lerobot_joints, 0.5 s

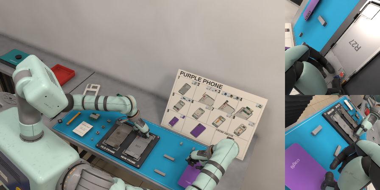R joints 44 47 -3 70 137 -139 -32, 509 -360 60, 0 0 -100, -13 99 0, 1, tips 15 29 91, 15 50 92, 6 36 62. L joints 65 18 -51 80 78 -82 8, 522 -59 14, 10 16 -98, -25 96 13, 5, tips 14 -26 91, 15 -52 92, 5 -37 60. Torso joints 222. Base. Camera -193 -598 1053, 60 46 -66, 63 -77 4
{"right_j1.pos": 44.0, "right_j2.pos": 47.4, "right_j3.pos": -2.8, "right_j4.pos": 69.9, "right_j5.pos": 136.9, "right_j6.pos": -138.9, "right_j7.pos": -32.1, "right_grip.pos": 1, "right_thumb_x.pos": 14.8, "right_thumb_y.pos": 29.3, "right_thumb_z.pos": 90.5, "right_index_x.pos": 15.2, "right_index_y.pos": 49.6, "right_index_z.pos": 91.8, "right_middle_x.pos": 5.6, "right_middle_y.pos": 36.5, "right_middle_z.pos": 61.9, "left_j1.pos": 65.1, "left_j2.pos": 17.8, "left_j3.pos": -50.9, "left_j4.pos": 80.3, "left_j5.pos": 78.0, "left_j6.pos": -82.4, "left_j7.pos": 7.9, "left_grip.pos": 7, "left_thumb_x.pos": 14.3, "left_thumb_y.pos": -26.4, "left_thumb_z.pos": 90.7, "left_index_x.pos": 15.0, "left_index_y.pos": -52.0, "left_index_z.pos": 92.0, "left_middle_x.pos": 5.4, "left_middle_y.pos": -36.7, "left_middle_z.pos": 60.2, "t1.pos": 222.2, "forward.pos": 0.0, "left.pos": 0.0, "turn_left.pos": 0.0}

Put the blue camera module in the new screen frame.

{"right_j1.pos": 44.0, "right_j2.pos": 47.4, "right_j3.pos": -2.8, "right_j4.pos": 69.9, "right_j5.pos": 136.9, "right_j6.pos": -138.9, "right_j7.pos": -32.1, "right_grip.pos": 2, "right_thumb_x.pos": 14.0, "right_thumb_y.pos": 28.8, "right_thumb_z.pos": 90.6, "right_index_x.pos": 15.2, "right_index_y.pos": 49.5, "right_index_z.pos": 91.7, "right_middle_x.pos": 5.6, "right_middle_y.pos": 36.6, "right_middle_z.pos": 61.9, "left_j1.pos": 66.0, "left_j2.pos": 18.3, "left_j3.pos": -50.6, "left_j4.pos": 81.3, "left_j5.pos": 79.2, "left_j6.pos": -83.8, "left_j7.pos": 9.2, "left_grip.pos": 6, "left_thumb_x.pos": 14.4, "left_thumb_y.pos": -26.2, "left_thumb_z.pos": 90.8, "left_index_x.pos": 14.9, "left_index_y.pos": -52.0, "left_index_z.pos": 91.9, "left_middle_x.pos": 5.4, "left_middle_y.pos": -36.6, "left_middle_z.pos": 61.7, "t1.pos": 222.2, "forward.pos": 0.0, "left.pos": 0.1, "turn_left.pos": 0.0}
